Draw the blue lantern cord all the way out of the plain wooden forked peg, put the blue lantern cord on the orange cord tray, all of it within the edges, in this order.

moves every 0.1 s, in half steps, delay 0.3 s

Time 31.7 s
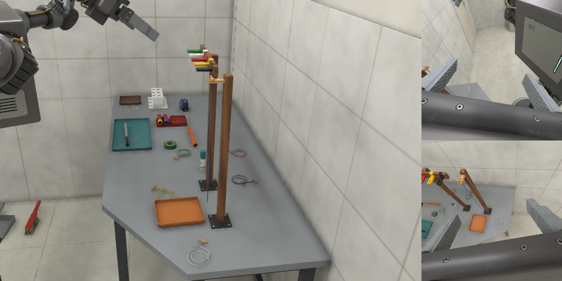C526 R465545476566563541552501415110e401521391 L400546586520536409407538494110e351571673

hold
R502502498502500500500
R508506496506502502492
R518518490512504506500
R530530483520504510492
R542546481526504515500e555590473
R554558485530506517492e554596477
R558570497530506521500e562598487
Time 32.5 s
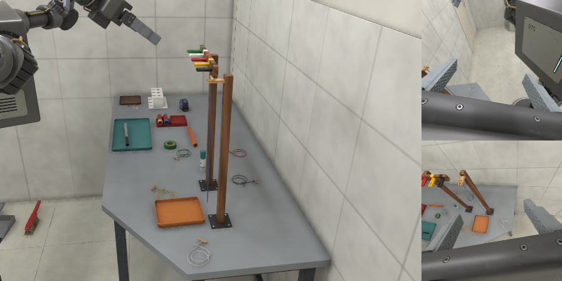C526 R468548474564562545550510414094e406528388 L399546587520536409408538494110e351571673

R558578515530502523492e560594495
R555582535526498525500
R551582551522498524492
R543578565518496522500
R535574575512494520492
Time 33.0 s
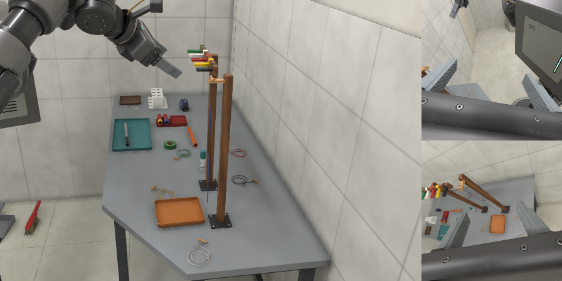C526 R482565475554560559544540419078e420551385 L400546586520536409407538494110e351571673

R526568587508492520500
R518562592502490518492
R508554598496488514500
R500548602492488512492e622558602
R494544606486488508500e612532612
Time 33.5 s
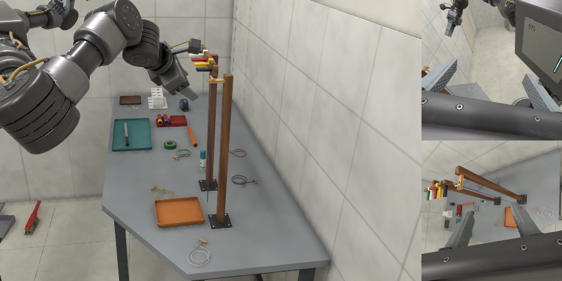C526 R491583494539563567540555426054e442562395 L400546586520536409408538494110e351571673

R488538606482490504500e598502616
R484534602476490498500e590476624 Le498500500
R484530598470490491500e579450632 Le498498502
R492526584466492487500e559424627
R501520568466496483497e540406613
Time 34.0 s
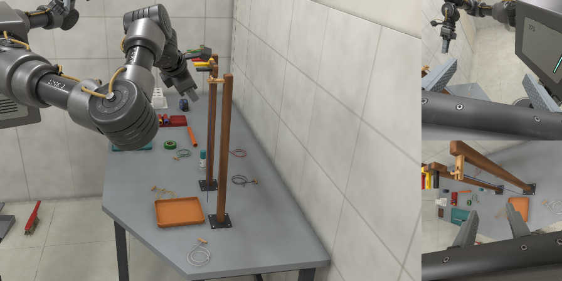C526 R489594520528573562544547424046e468568423 L400546586520536409407538494110e351570673

R513512550466498479497e524402602
R521506534468500475500e512408592
R528502523472502475500e504424578
R530500513478502480500e497440562
R526498507484502486500e495458542
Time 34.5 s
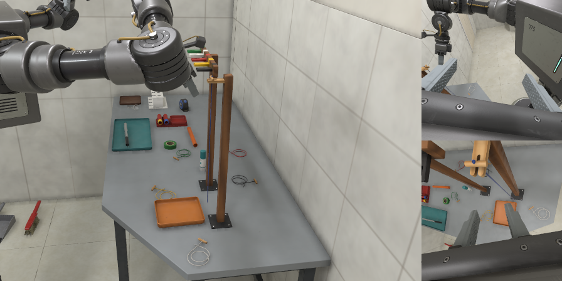C526 R490599537538583541552517417043e478547451 L400546587520536409407538494110e351570673

R518498502490502490500e495472526
Re496480514
R502500500
hold
hold
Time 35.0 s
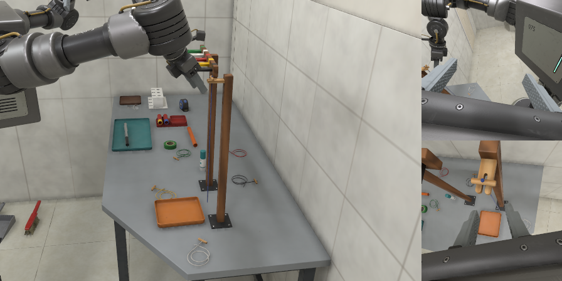C526 R496598539549582530552500415043e477537461 L400546586520536409407538494110e351571673

R500500500
R502502502500500500495
R514514508e502504506
R524526514500500500490e500496510
R534536521e500494514
R538536523500500500491e500492516
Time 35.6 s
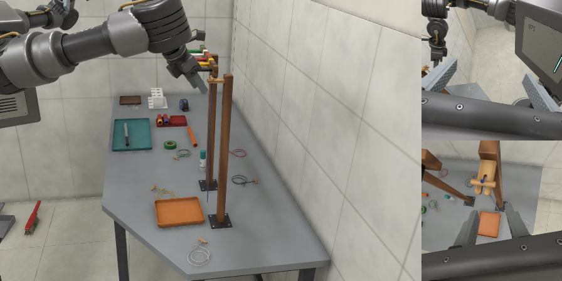C526 R496599539549582530552500415038e477537461 L400546586520536409407538494110e351571673

R532532519e502500514
R522520512e504508510
R510510504e502506504
R502502500e502506500
Re500502498
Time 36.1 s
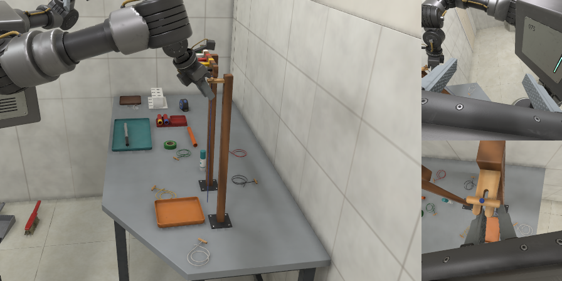C526 R504607544549582529552500415020e477537465 L400546587520536409407538494110e351571673

R498500500500500498480
R500500500
R500500500500500500500
hold
hold
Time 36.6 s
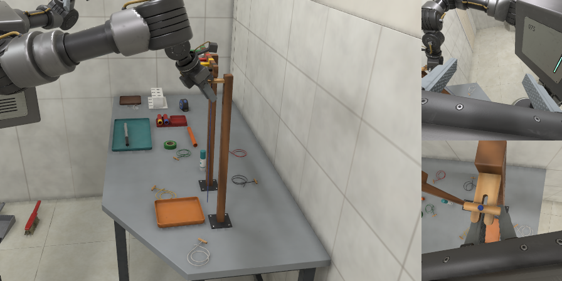C526 R504608544549582530552500415020e477537465 L400546586520536409408538494110e351571673

hold
hold
hold
hold
hold
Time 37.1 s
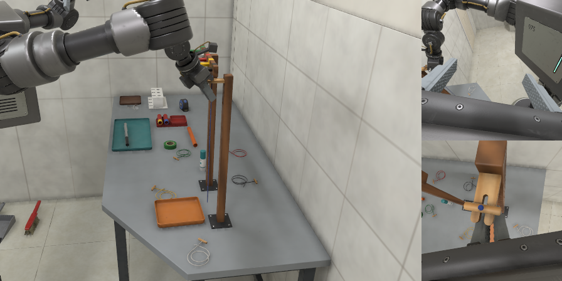C526 R504608544549582530552500415001e477537465 L400546586520536409407538494110e351571673

R494498500
R488496498
R484494498
R482494498
R478496496e496486502
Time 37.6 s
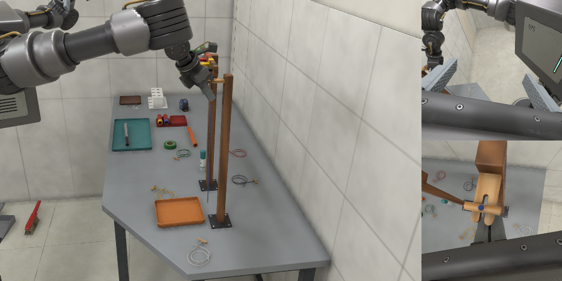C526 R504608544549582530552500415001e477537465 L400546586520536409407538494110e351571673

R476498496e494480504
R472502499e492474510
R468510505e494480520
R468516515
R467524525500500502500
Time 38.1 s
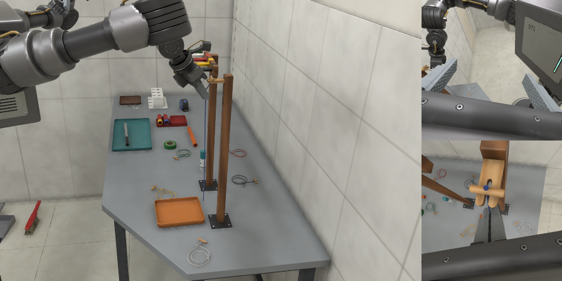C526 R499607543549582530552500415001e476533466 L400546586520536409407538494110e351571673

R469532531498502502500
R469536533498502502500
R473536531
R475536532500500502500
R481532532500502502500
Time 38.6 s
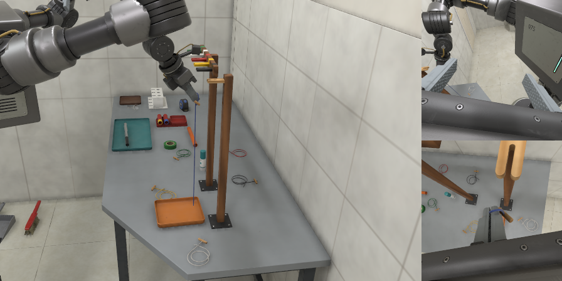C526 R490613549549583529551500414001e476533477 L400546586520536409407538494110e351571673

R483528532
R487520530500500502500
R487514526
R492506516
hold
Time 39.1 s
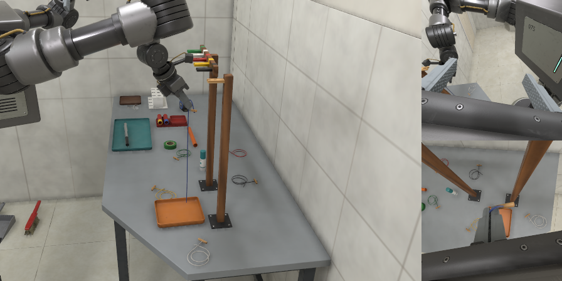C526 R486620556548583528550500414001e476537489 L400546586520536409407538494110e351571673

hold
hold
hold
hold
R500504502
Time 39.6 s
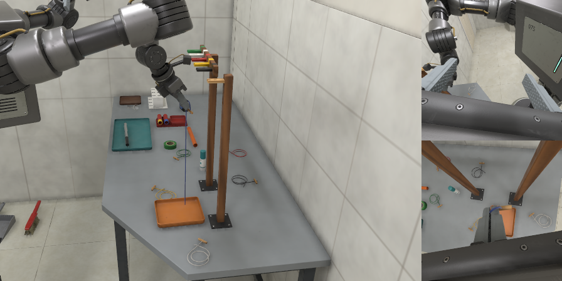C526 R484622559547584528551500414001e476538491 L400546586520536409408538494110e351571673

R500508500
R500516500
R500524500
R496536504
R492544510e502524524
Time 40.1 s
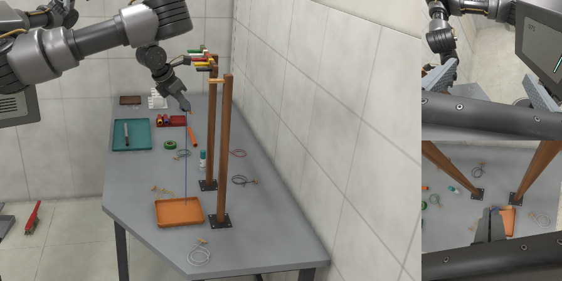C526 R484623559547584528551501414001e476539491 L400546587520536409407538494110e351571673

R482554518
R474558523
R464564519
R462564509
R462564493
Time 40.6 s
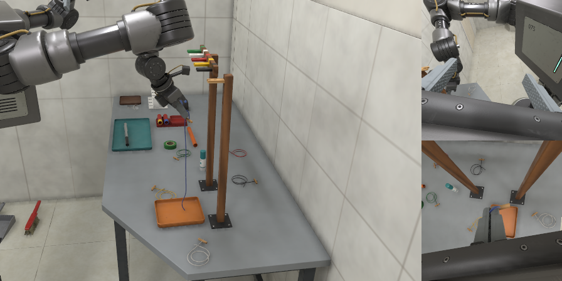C526 R481635562547584528551500414001e477547498 L400546586520536409407538494110e351571673

R466564481
R473564471
R479566462
R489566456e508546488
R499564452498500500500e511548472
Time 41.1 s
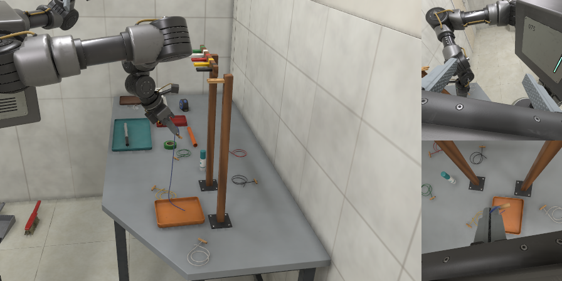C526 R473649561547584528551500414001e476559505 L400546587520536409407538494110e351570673

R513564452e513552452
R523562454e515550438
R535568461
R543564473
R548564485
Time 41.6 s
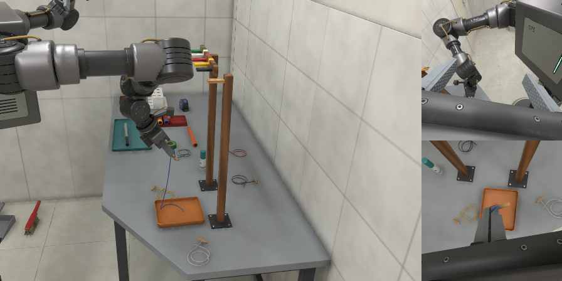C526 R474667549547584527550499414001e479572497 L400546587520536409408538494110e351570673

R550564499e499556450
R550562517e493558472
R545564527e488552502
R535564541502500500500
R523564548
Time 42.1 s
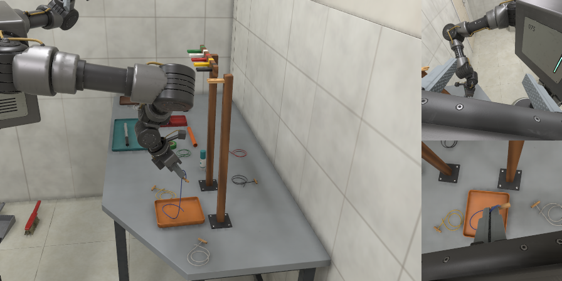C526 R485684547547584527550499414001e480585484 L400546586520536409407538494110e351570673

R507562556
R495562556
R477564554
R465564543
R451564527
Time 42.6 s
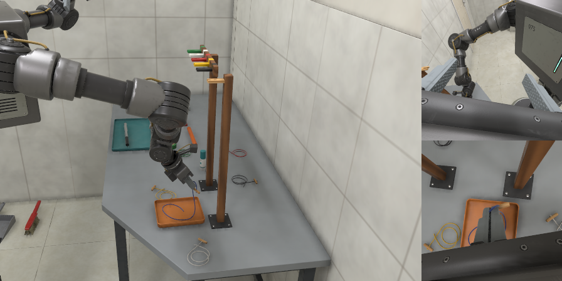C526 R491698557547584527550500414001e475597494 L400546586520536409407538494110e351571673

R448562511
R450560493
R458556479e476548490
R469546469e484540478
R479532466
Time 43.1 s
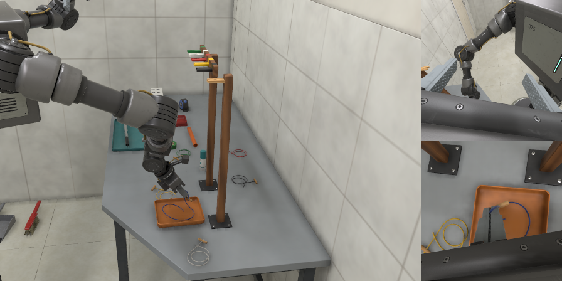C526 R480716564547584527550500414001e466610503 L400546587520536409407538494110e351571673

R491514468
R495506472500500500500
R500500482
R500500490e502502484
R502500496e500506488
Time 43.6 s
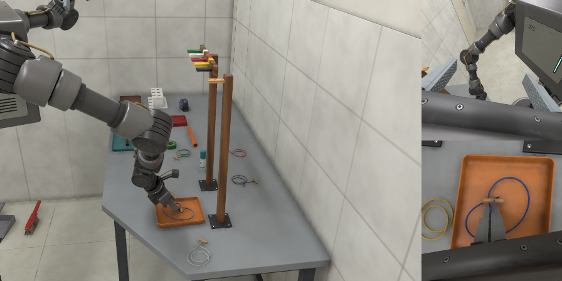C526 R475723557547584527550500414001e465616497 L400546586520536409407538494110e351571673

hold
hold
hold
R500498500500500500525
hold
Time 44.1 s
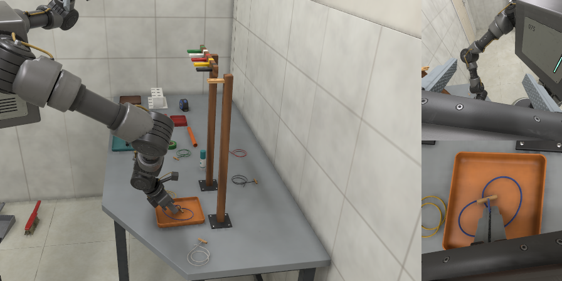C526 R475723555547584527550500413001e465616495 L400546586520536409407538494110e351571673

hold
R500500500
R500500500500500500506
R496494498
R490486496500500500517
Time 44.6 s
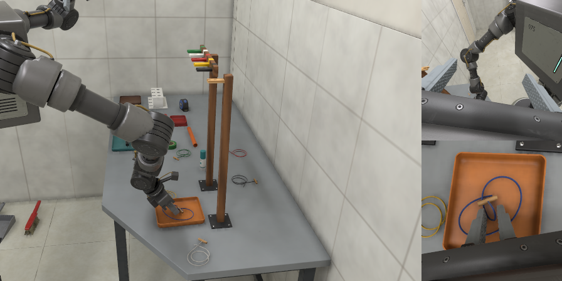C526 R475723555547584527550500414026e465616495 L400546586520536409407538494110e351571673

R482466490
R472444485500500500525
R468422481
R464410479500500500517
R466404481
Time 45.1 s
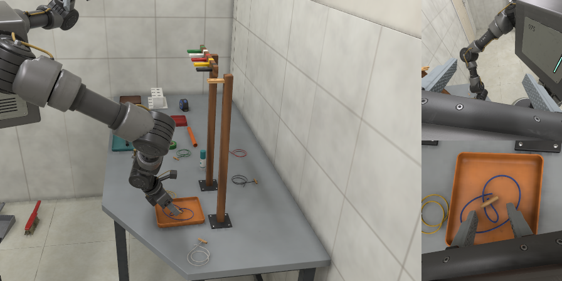C526 R473718553547584527550500414056e468613492 L400546587520536409407538494110e351571673

R470412485e512482480
R482430490
R490452494
R496474496
hold
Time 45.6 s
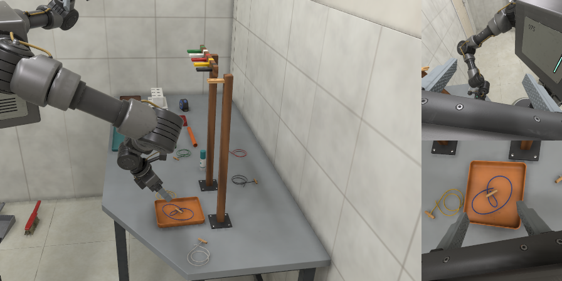C526 R465697549547584528550500414080e472608485 L400546586520536409407538494110e351571673

hold
hold
R498500500
hold
hold
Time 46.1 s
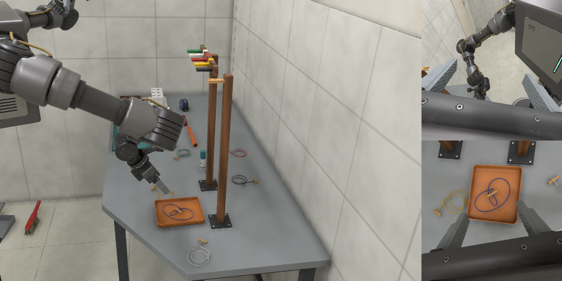C526 R464692548547584527550500413080e472607485 L400546586520536409407538494110e351571673

hold
hold
hold
hold
hold
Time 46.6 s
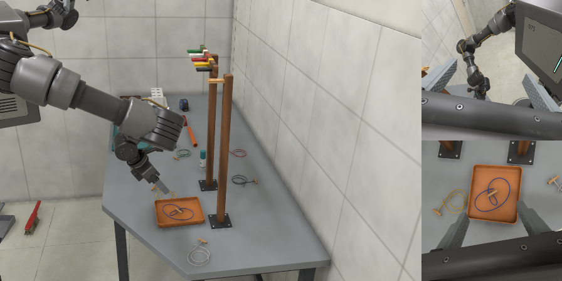C526 R464692548547584527550500413080e472607485 L400546586520536409407538494110e351571673

hold
hold
hold
hold
hold
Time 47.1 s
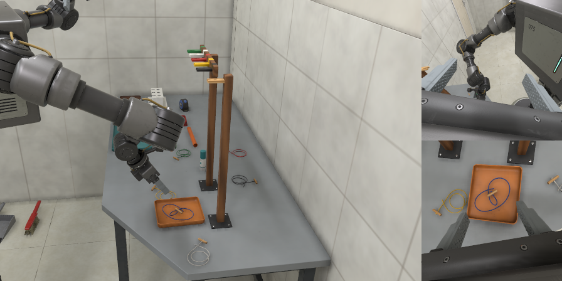C526 R464692548547584527550500413080e472607485 L400546586520536409407538494110e351571673

done
